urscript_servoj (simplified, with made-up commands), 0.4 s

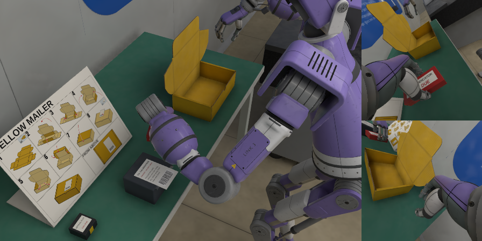R joints 27 60 9 106 84 -70 -30, 461 -350 946, 8 7 -99, 77 63 11, 32, tips 15 24 124, 21 70 126, 4 71 125, -13 71 122. L joints 46 40 -17 105 74 -85 -45, 452 188 876, 0 0 -100, -28 96 0, 44, tips 16 -11 125, 21 -70 126, 3 -70 125, -13 -69 122. Torso joints 442. Base. Camera -32 990 1821, 34 -64 -69, -88 -47 -1
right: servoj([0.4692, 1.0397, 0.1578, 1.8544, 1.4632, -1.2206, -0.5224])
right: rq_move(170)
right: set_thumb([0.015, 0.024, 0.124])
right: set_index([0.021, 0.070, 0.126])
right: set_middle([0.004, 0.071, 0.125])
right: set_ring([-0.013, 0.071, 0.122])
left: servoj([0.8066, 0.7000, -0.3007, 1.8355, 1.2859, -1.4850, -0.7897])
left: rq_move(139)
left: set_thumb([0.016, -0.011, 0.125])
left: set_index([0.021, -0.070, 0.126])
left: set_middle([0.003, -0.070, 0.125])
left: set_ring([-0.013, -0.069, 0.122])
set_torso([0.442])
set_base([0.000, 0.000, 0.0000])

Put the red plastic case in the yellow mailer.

right: rq_move(169)
right: set_thumb([0.015, 0.024, 0.125])
left: servoj([0.6962, 0.6786, -0.2794, 2.0333, 1.0709, -1.4023, -0.4139])
left: rq_move(179)
left: set_thumb([0.015, -0.052, 0.114])
left: set_index([0.020, -0.048, 0.118])
left: set_middle([0.004, -0.057, 0.121])
left: set_ring([-0.012, -0.064, 0.120])
